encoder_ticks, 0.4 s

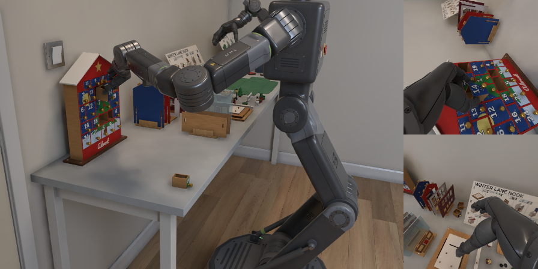R joints 3 61 34 99 90 -89 11, 382 -461 337, 0 50 -87, 100 0 0, 96, tips 15 -12 123, 21 106 124, 4 106 125, -13 107 122, -28 104 102. L joints 47 51 -43 94 78 -47 -75, 585 249 241, 70 7 -71, -10 99 0, 19, tips 16 -23 124, 15 -68 126, 6 -45 62, -10 -43 56, -22 -41 51. Torso joints 375. Base. Camera -179 1388 587, 32 -88 -35, -94 -35 3
2082,2739,2431,3178,3070,1032,2171,96,15,-12,123,21,106,124,4,106,125,-13,107,122,-28,104,102,2584,2629,1558,3113,2937,1508,1200,19,16,-23,124,15,-68,126,6,-45,62,-10,-43,56,-22,-41,51,375,0,0,2048

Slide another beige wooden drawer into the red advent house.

2082,2739,2432,3178,3070,1032,2171,96,15,-12,123,21,106,124,4,106,125,-13,107,122,-28,104,102,2662,2575,1553,2966,3066,1384,1049,3,18,-43,118,18,-47,119,6,-44,63,-10,-42,57,-21,-41,52,375,0,0,2048
